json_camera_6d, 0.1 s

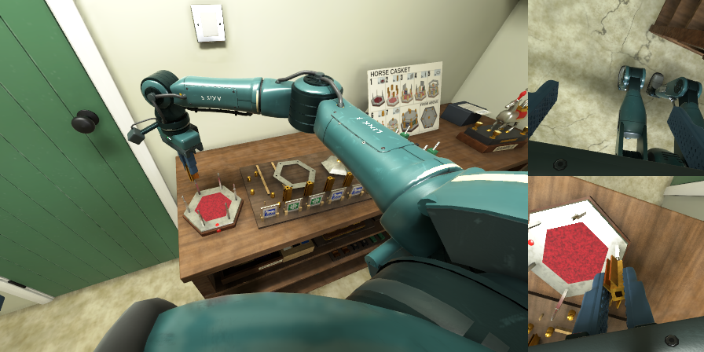R -204 -24 533, 0 72 69, -77 -44 47, 16. L -364 165 194, -1 72 69, 87 -33 36, 110. Base. Head -29 43. Camera 486, 0 -73 -69
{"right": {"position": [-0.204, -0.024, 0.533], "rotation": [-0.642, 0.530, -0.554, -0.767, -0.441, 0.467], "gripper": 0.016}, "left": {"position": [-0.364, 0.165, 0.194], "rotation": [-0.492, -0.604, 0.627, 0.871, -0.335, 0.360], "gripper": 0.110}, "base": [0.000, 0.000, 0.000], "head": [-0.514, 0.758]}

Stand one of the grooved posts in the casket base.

{"right": {"position": [-0.204, -0.019, 0.537], "rotation": [-0.642, 0.530, -0.554, -0.767, -0.441, 0.467], "gripper": 0.000}, "left": {"position": [-0.364, 0.165, 0.194], "rotation": [-0.492, -0.604, 0.627, 0.871, -0.335, 0.360], "gripper": 0.110}, "base": [0.000, 0.000, 0.000], "head": [-0.513, 0.758]}
